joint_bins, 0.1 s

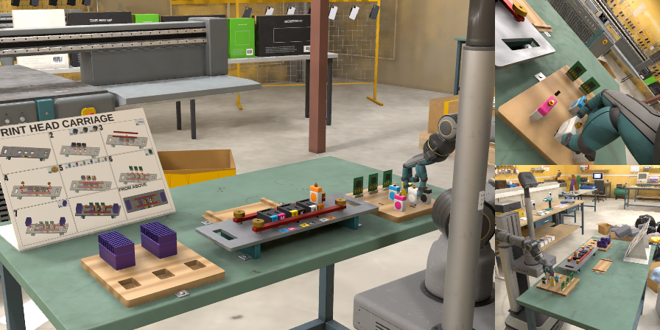R joints -58 -60 -80 120 -59 47 -1, 387 -229 881, 0 0 -100, 100 0 0, 14, tips 12 20 104, 13 56 105, 5 37 58. Torso joints 429. Base. Camera -693 1029 1390, 80 -54 -26, -56 -83 -1

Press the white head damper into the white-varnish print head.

128 131 137 123 134 136 129 0 128 128 128 128 128 128 128 128 128 128 128 128 128
